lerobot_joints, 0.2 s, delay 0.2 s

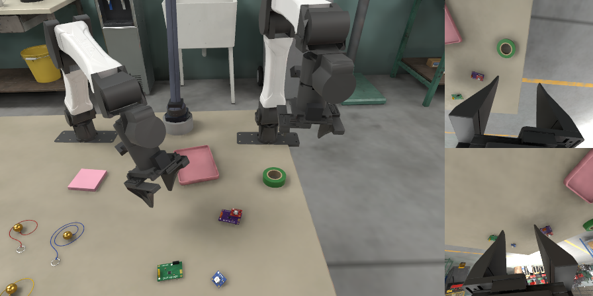R joints 42 32 75 50 82 -12, 393 26 71, 18 36 -91, -83 55 5, 57. L joints -11 0 93 86 89 -14, 284 352 172, 3 0 -100, 5 100 0, 75. Camera 875 205 564, -80 -5 -60, -5 100 -2
{"right_j1.pos": 42.4, "right_j2.pos": 32.3, "right_j3.pos": 75.0, "right_j4.pos": 50.3, "right_j5.pos": 81.5, "right_j6.pos": -11.9, "right_grip.pos": 76, "left_j1.pos": -10.9, "left_j2.pos": -0.3, "left_j3.pos": 93.1, "left_j4.pos": 85.8, "left_j5.pos": 89.5, "left_j6.pos": -13.7, "left_grip.pos": 100}

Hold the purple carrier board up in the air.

{"right_j1.pos": 48.6, "right_j2.pos": 42.0, "right_j3.pos": 63.8, "right_j4.pos": 46.7, "right_j5.pos": 78.1, "right_j6.pos": -18.7, "right_grip.pos": 76, "left_j1.pos": -10.9, "left_j2.pos": -0.3, "left_j3.pos": 93.1, "left_j4.pos": 85.8, "left_j5.pos": 89.5, "left_j6.pos": -13.7, "left_grip.pos": 100}
